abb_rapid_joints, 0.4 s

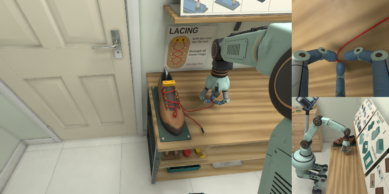R joints 13 14 88 -6 69 -43, 475 -143 852, -11 -14 -99, 84 52 -16, 18, tips 0 -17 133, 15 9 133, -15 9 133. Torso joints 60. Base. Head -5 46. Camera 91 203 1305, 70 -6 -72, -8 -100 0
MoveAbsJ [13.2,14.4,87.9,-6.3,68.8,-42.7], vmax, fine, tool0;
g_MoveTo 18.3;
Set_thumb [0.0,-16.8,132.6];
Set_index [14.8,8.8,132.7];
Set_middle [-15.0,8.8,133.2];
Set_torso [60.2];
Set_base [0.0,0.0,0.0];
Set_head [-4.7,45.8];

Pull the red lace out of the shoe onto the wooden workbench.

MoveAbsJ [16.4,10.4,93.8,4.1,63.5,-30.9], vmax, fine, tool0;
g_MoveTo 18.0;
Set_thumb [0.0,-16.9,132.4];
Set_index [14.6,8.7,132.6];
Set_middle [-14.8,8.6,133.0];
Set_base [0.1,0.0,0.0];
Set_head [-4.9,45.8];
